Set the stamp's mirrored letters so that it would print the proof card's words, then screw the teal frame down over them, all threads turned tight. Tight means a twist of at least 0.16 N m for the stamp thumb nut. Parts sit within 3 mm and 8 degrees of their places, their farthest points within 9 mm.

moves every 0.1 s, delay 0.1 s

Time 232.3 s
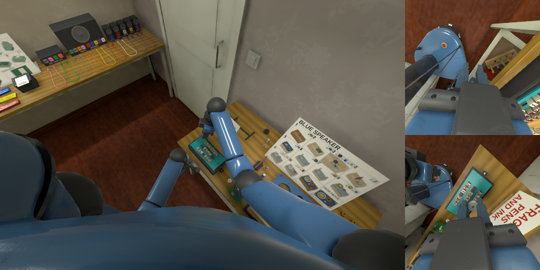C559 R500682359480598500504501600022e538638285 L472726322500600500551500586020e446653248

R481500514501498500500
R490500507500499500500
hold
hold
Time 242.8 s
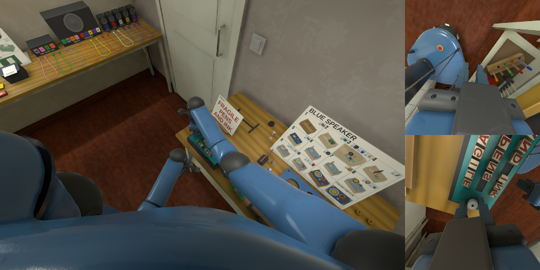C559 R492692367500600500483500401029e527626295 L472726322500600500551500586020e445653248

R500500500500442500500
R500500500500442500500
R500500500500442500500
R500500500500442500500
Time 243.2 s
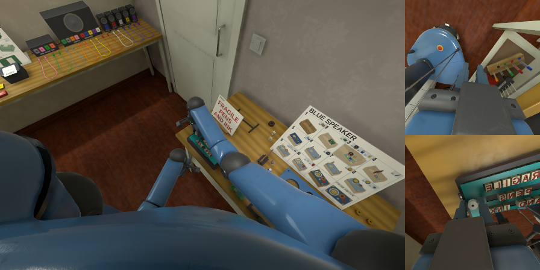C559 R492692367500600500566500425029e527626295 L472726322500600500551500586020e445653248

R500500499500442500500
R500499499500442500500
R500499500500443500500
R500500500500443500500
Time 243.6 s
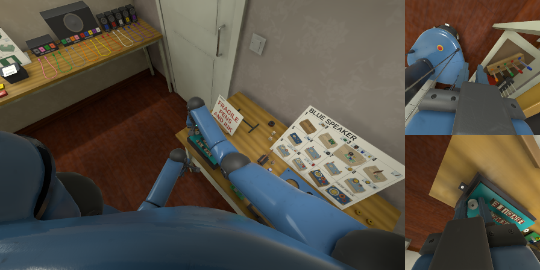C559 R492692367500600500599500515029e527627295 L472726322500600500551500586020e445653248

R500500500500442500500
R500500500500442500500
R500499500500442500500
R500499500500442500500
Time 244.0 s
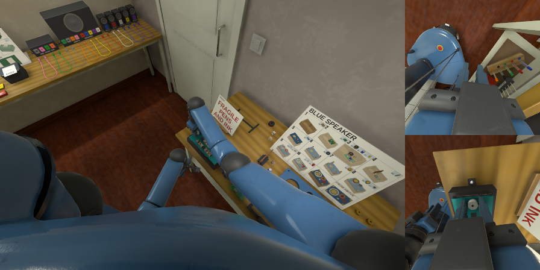C559 R492692367500600500560500580029e527627295 L472726322500600500551500586020e445653248

R500500500500442500500
R500500500501442500500
R500500500501442500500
R500500499500442500500
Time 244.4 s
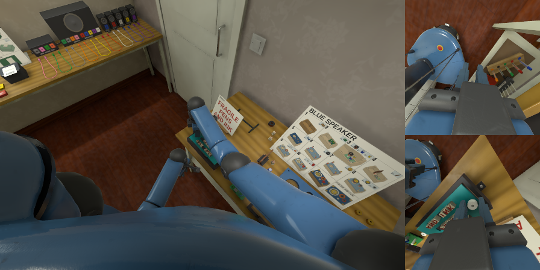C559 R492692367500600500475500597029e527627295 L472726322500600500551500586020e445653248

R500499500500442500500
R500499500500442500500
R500500500500442500488
R500500500501442500500
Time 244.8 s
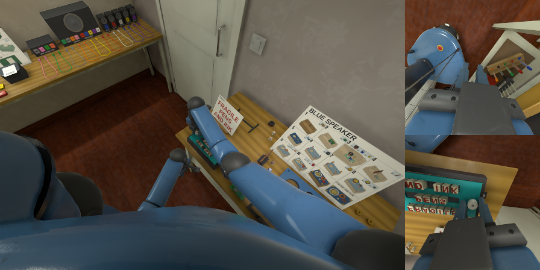C559 R492692367500600500409500542029e527626295 L472726322500600500551500586020e445653248

R500500500501446500500
R500500499500467500500
R500499500500493500500
R500499500500523500500
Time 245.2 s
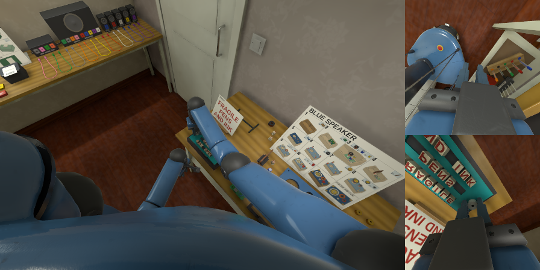C559 R492692367500600500402500481022e527627295 L472726322500600500551500586020e445653248

R500499500500547500500
R500499500500557500495
R500499500500558500500
R500499500500558500500
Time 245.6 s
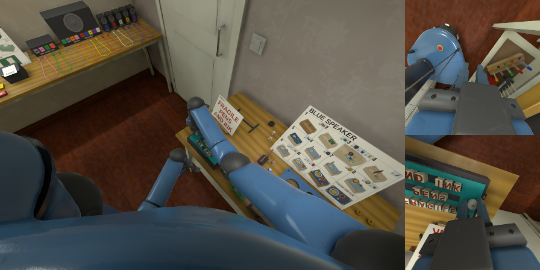C559 R492692367500600500418500558022e527627295 L472726322500600500551500586020e445653248

R500499500500558500500
R500499500500558500500
R500499500500559500500
R500499500500559500500
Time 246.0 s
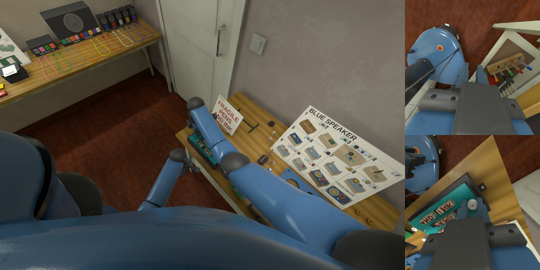C559 R492692367500600500494500600022e527627295 L472726322500600500551500586020e445653247

R500499500500558501500
R500499500500558501500
R500499500500558500500
R500499499500558500500
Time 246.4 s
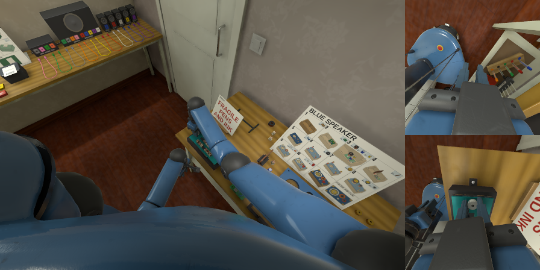C559 R492692367500600500574500567022e527627295 L472726322500600500551500586020e445653247

R500499499500558500500
R500499500500558500500
R500499500500558501500
R500499500500559501500
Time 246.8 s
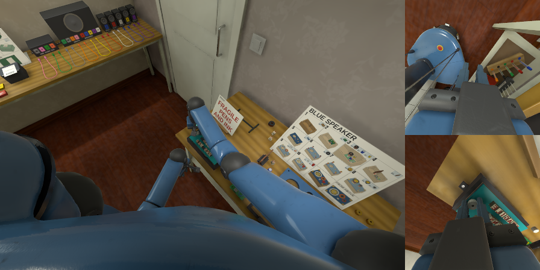C559 R492693367500600500600500495022e527627295 L472726322500600500551500586020e445653247

R500500500500559500500
R500499500500558500500
R500499499500558501500
R500499499500558500500
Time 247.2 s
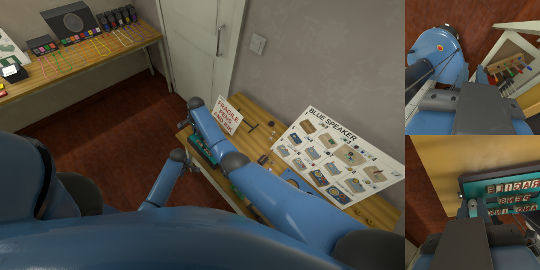C559 R492693367500600500549500413022e527627295 L472726322500600500551500586020e445653247

R500499500500558500500
R500499500500558500500
R500499500500558500500
R500499500500559500500
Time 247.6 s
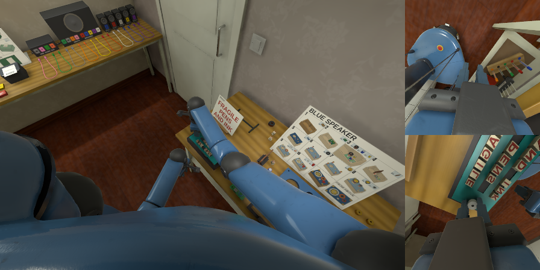C559 R492693367500600500474500404022e527626295 L472726322500600500551500586020e445653247

R500499500500554500510
R500499500500533500507
hold
R500499499500502500500
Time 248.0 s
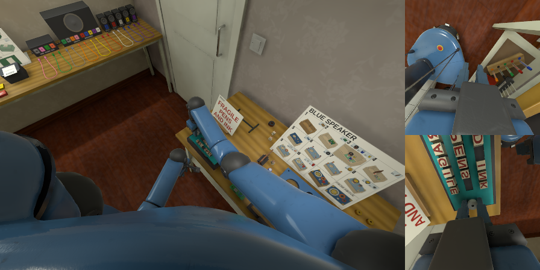C559 R492692367500600500421500438032e527626295 L472726322500600500551500586020e445653247

R500500499
hold
hold
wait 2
R500499500500475500500
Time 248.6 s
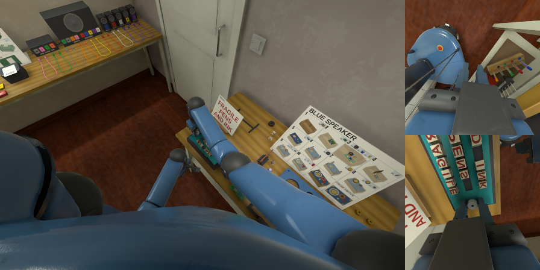C559 R492693367500600500421500439029e527626295 L472726322500600500551500586020e445653247

R500499500500450500500
R500499500500442500500
R500499499500442500500
R500499499500442500500
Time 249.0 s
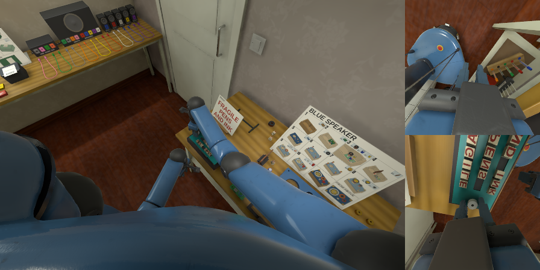C559 R492692367500600500480500402029e527626295 L472726322500600500551500586020e445653248

R500500500500442500500
R500500500500442500500
R500500500500442500500
R500500500500442500500
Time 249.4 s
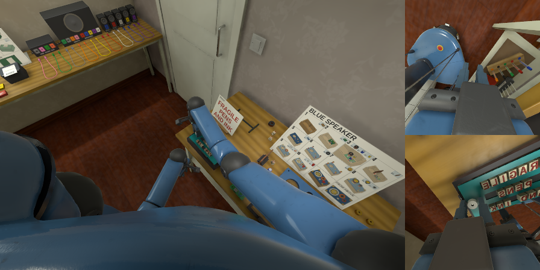C559 R492692367500600500564500423029e527627295 L472726322500600500551500586020e445653248

R500499500500441500500
R500499500500441500500
R500500500500442500500
R500500500500442500500
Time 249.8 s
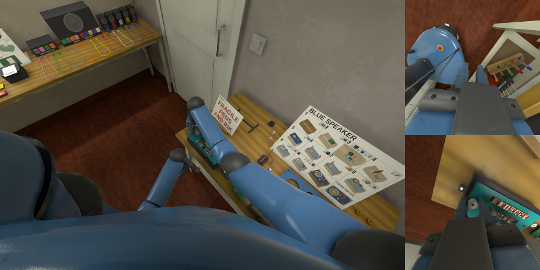C559 R492692367500600500600500503029e527627295 L472726322500600500551500586020e445653248

R500500500500442500500
R500500500500442500500
R500499499500442500500
R500499499500442500500
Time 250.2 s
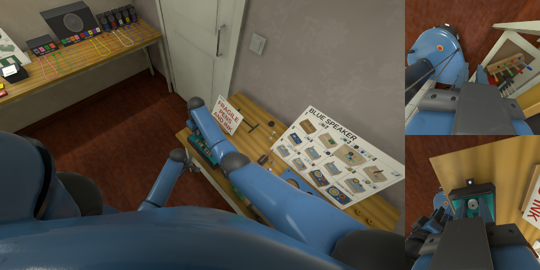C559 R492692367500600500561500579029e527627295 L472726322500600500551500586020e445653248

R500500500500442500500
R500500500500442500500
R500499500500441500500
R500500500500442500500
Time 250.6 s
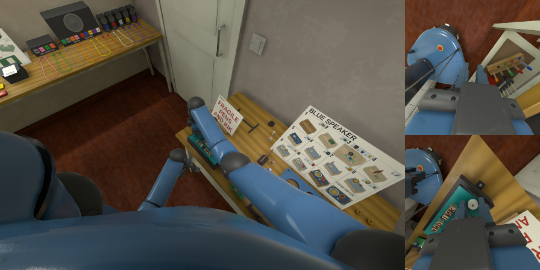C559 R492692367500600500487500599029e527627295 L472726322500600500551500586020e445653248

R500500500501442500500
R500500500501442500500
R500500500500442500488
R500499500500442500500
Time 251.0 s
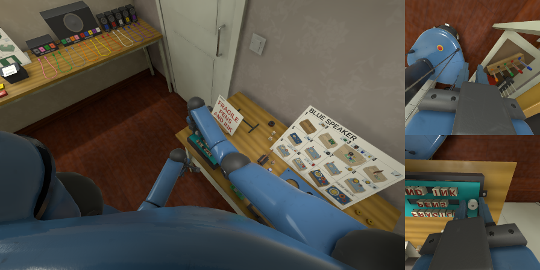C559 R492692367500600500415500552029e527627295 L472726322500600500551500586020e445653248

R500499500500446500500
R500500499500466500500
R500500500500493500500
R500500500500523500500
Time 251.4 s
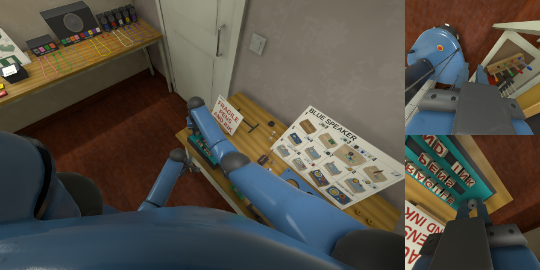C559 R492692367500600500402500481022e527626295 L472726322500600500551500586020e445653247

R500500500500547500500
R500500500500557500500
R500500500500558500500
R500500500500558500500
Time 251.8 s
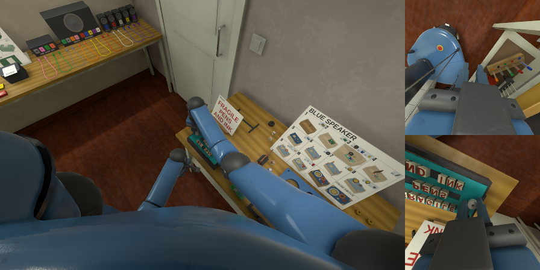C559 R492692367500600500413500549022e527626295 L472726322500600500551500586020e445653248

R500500500500558500500
R500500500500558500500
R500500500500558500500
R500500499500558500500
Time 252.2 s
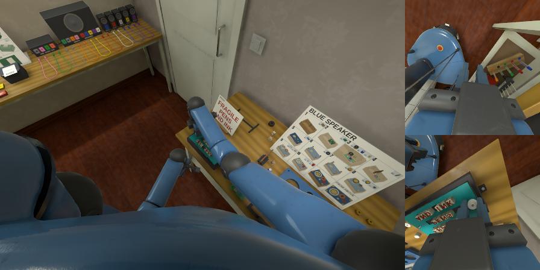C559 R492692367500600500483500599022e527626295 L472726322500600500551500586020e445653248

R500500499500558500500
R500500500500558500500
R500500500500558500500
R500500500500558500500
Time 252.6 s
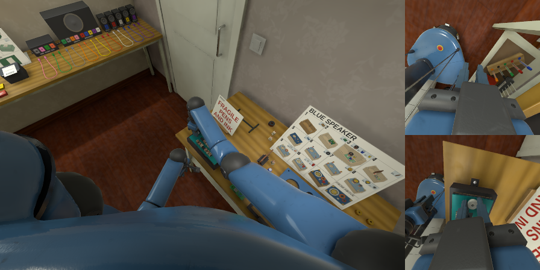C559 R492692367500600500566500575022e527626295 L472726322500600500551500586020e445653248

R500500500500559500500
R500500499500559500500
R500500499500558500500
R500500500500558500500
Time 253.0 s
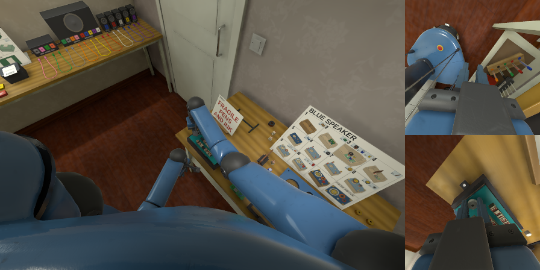C559 R492692367500600500600500506022e527626295 L472726322500600500551500586020e445653248

R500500500500558500500
R500500500500558500500
R500500500500558500500
R500500500500559500500
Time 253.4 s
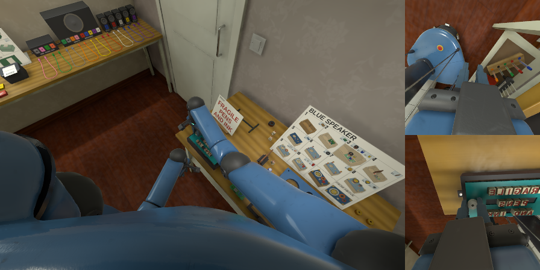C559 R492692367500600500559500419022e527626296 L472726322500600500551500586020e445653248

R500500500500558500500
R500500500500558500500
R500500500500558500500
R500500500500558500500
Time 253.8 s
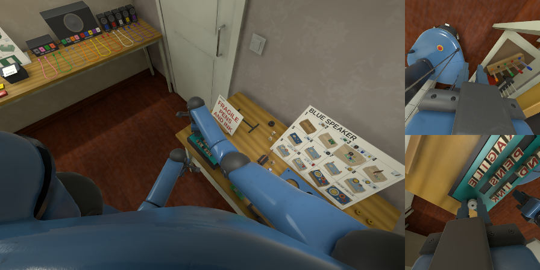C559 R492692367500600500473500404022e527626295 L472726322500600500551500586020e445653248

R500500500500554500510
R500500500500534500507
hold
hold
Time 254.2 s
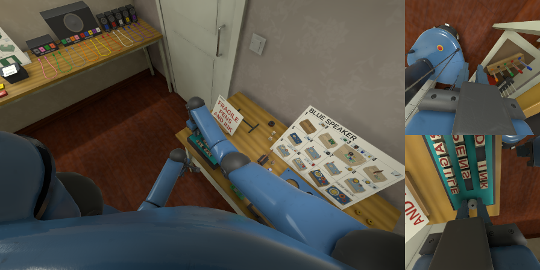C559 R492692367500600500422500437028e527626295 L472726322500600500551500586020e445653248

R500499500500500500500
hold
hold
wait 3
R500500500500475500500
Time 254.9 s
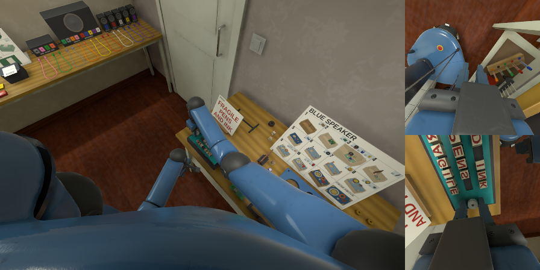C559 R492692367500600500421500438029e527626295 L472726322500600500551500586020e445653248

R500500500500450500500
R500500499500443500500
R500500499500442500500
R500500500500442500500
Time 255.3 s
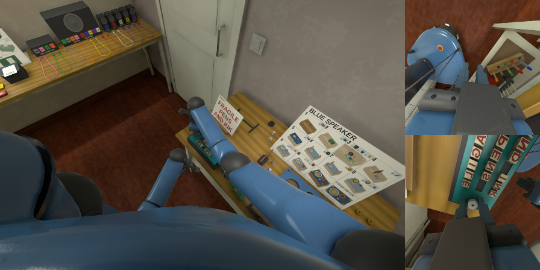C559 R492693367500600500491500400029e527627295 L472726322500600500551500586020e445653248

R500500500500442500500
R500500500500442500500
R500500500500442500500
R500499500500442500500
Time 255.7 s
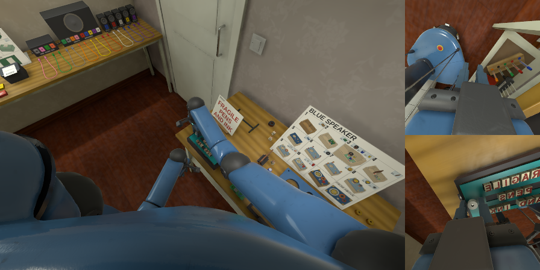C559 R492693367500600500572500431029e527627295 L472726322500600500551500586020e445653248

R500499500500442500500
R500500499500442500500
R500500500500442500500
R500500500500442500500
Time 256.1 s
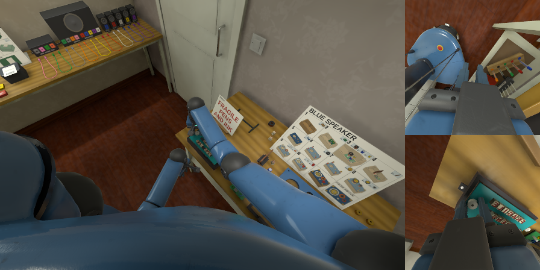C559 R492693367500600500600500502029e527627295 L472726322500600500551500586020e445653248

R500499500500442500500
R500500500500442499500
R500500500500441499500
R500499500500442500500
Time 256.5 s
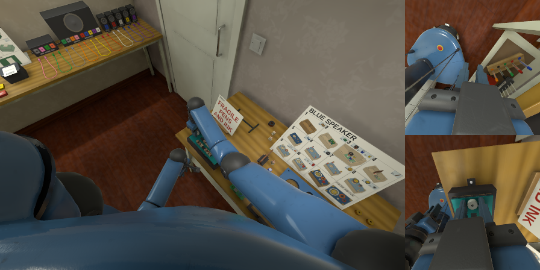C559 R492693367500600500561500579029e527627295 L472726322500600500551500586020e445653248

R500499499500442500500
R500500499500442500500
R500500500500442500500
R500500500500442500500
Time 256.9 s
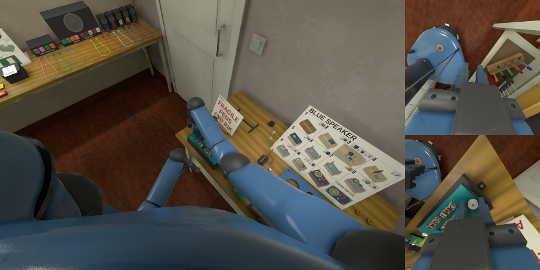C559 R492693367500600500465500594029e527627295 L472726322500600500551500586020e445653248

R500500500500442500500
R500500500500442500500
R500499500500442500488
R500499500500442500500
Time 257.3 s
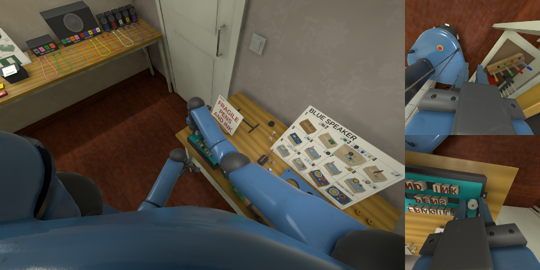C559 R492693367500600500405500532029e527627295 L472726322500600500551500586020e445653248

R500500500500446500500
R500500500500466500500
R500500500500492500500
R500499500500523500500
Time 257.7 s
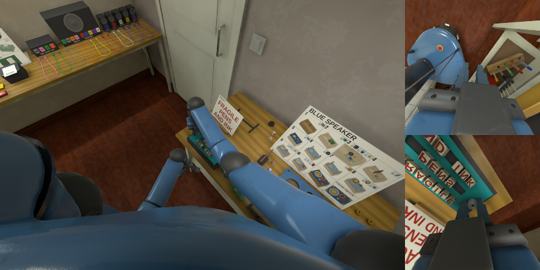C559 R492693367500600500402500481022e527626295 L472726322500600500551500586020e445653248

R500499500500547500500
R500499500500557500500
R500499500500558500500
R500500500500558500500
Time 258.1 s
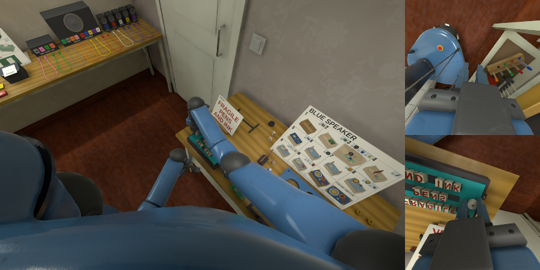C559 R492693367500600500413500549022e527626295 L472726322500600500551500586020e445653247

R500500500500559500500
R500499500500559500500
R500499500500558500500
R500499500500558500500
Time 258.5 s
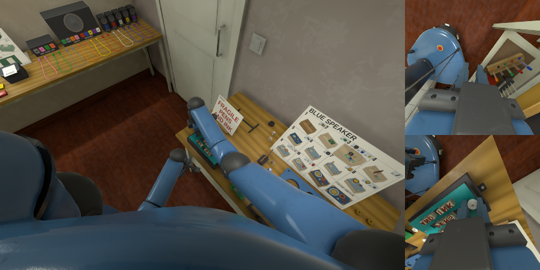C559 R492693367500600500484500599022e527626295 L472726322500600500551500586020e445653247

R500499499500558500500
R500500499500558500500
R500500500500558500500
R500499500500558500500
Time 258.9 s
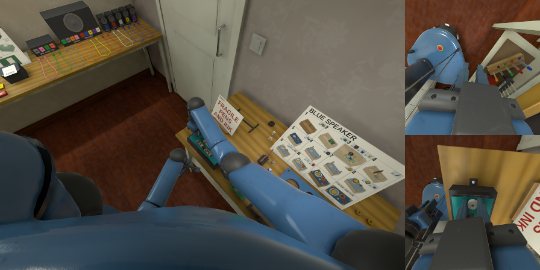C559 R492693367500600500575500567022e527627295 L472726322500600500551500586020e445653248

R500499500500558500500
R500499500500558500500
R500499500500558500500
R500499500500558500500
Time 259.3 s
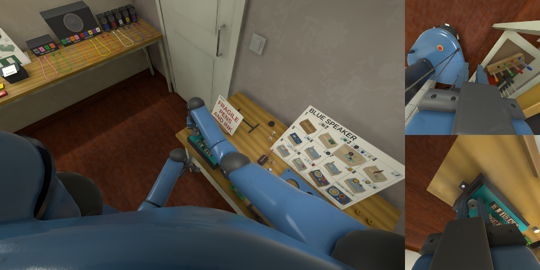C559 R492693367500600500600500495022e527627295 L472726322500600500551500586020e445653247

R500499500500558500500
R500499500500559500500
R500499500500559500500
R500499500500558500500
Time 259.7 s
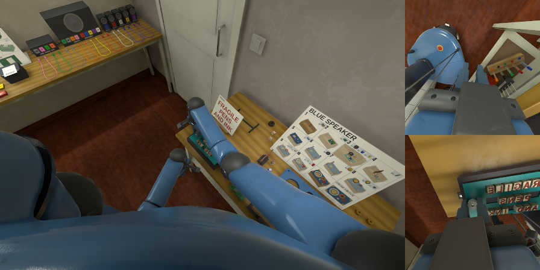C559 R492693367500600500558500418022e527626295 L472726322500600500551500586020e445653247

R500499500500558500500
R500499500500558500500
R500499500500558500500
R500499499500558500500
